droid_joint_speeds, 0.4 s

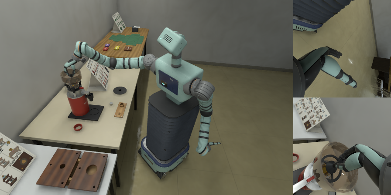R joints 67 60 -6 79 84 -120 67, 626 -433 1071, 4 2 -100, 94 -33 3, 5, tips 13 30 105, 19 48 106, 3 47 105. L joints -26 -1 22 83 29 -132 -24, -130 396 583, -89 44 7, 31 49 82, 81, tips 13 10 103, 18 -89 104, 3 -90 105. Torso joints 188. Base. Camera 837 597 1633, -52 -59 -62, -77 63 5

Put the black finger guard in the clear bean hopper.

[0.01, 0.00, 0.00, 0.00, 0.00, 0.00, 0.00, 0.79, -0.006, -0.053, 0.011, 0.005, 0.045, 0.008, -0.001, 0.027, 0.003, 0.00, 0.00, 0.00, 0.00, 0.00, 0.00, 0.00, 0.00, 0.000, 0.000, 0.000, 0.000, 0.000, 0.000, 0.000, 0.000, 0.000, 0.000, 0.000, 0.000, 0.000]
